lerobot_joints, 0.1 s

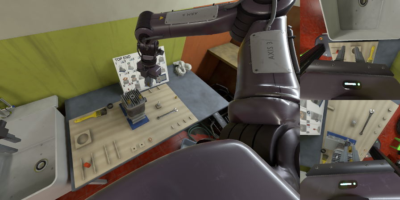R joints 122 40 -125 96 -75 22 -155, 515 -239 1070, 0 0 -100, -90 -45 0, 12. L joints 131 57 -137 100 -75 18 29, 477 362 1053, 0 0 -100, 99 -13 0, 30. Torso joints 794. Base. Head -28 52. Camera 122 -35 1498, 54 -29 -79, -47 -88 0
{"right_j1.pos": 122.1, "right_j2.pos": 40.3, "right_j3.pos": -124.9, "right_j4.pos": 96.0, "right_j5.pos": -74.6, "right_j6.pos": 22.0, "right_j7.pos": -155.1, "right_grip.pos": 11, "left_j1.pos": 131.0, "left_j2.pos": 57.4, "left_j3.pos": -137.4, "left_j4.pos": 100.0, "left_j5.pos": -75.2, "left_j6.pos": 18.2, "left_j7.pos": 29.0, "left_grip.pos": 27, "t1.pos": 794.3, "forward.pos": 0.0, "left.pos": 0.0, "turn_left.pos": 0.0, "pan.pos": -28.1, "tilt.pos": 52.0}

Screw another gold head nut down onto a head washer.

{"right_j1.pos": 121.7, "right_j2.pos": 31.7, "right_j3.pos": -124.6, "right_j4.pos": 90.8, "right_j5.pos": -72.4, "right_j6.pos": 26.0, "right_j7.pos": -159.3, "right_grip.pos": 0, "left_j1.pos": 130.9, "left_j2.pos": 57.4, "left_j3.pos": -137.4, "left_j4.pos": 100.0, "left_j5.pos": -75.1, "left_j6.pos": 18.1, "left_j7.pos": 29.0, "left_grip.pos": 27, "t1.pos": 794.9, "forward.pos": -0.2, "left.pos": 0.0, "turn_left.pos": 0.0, "pan.pos": -28.0, "tilt.pos": 52.0}
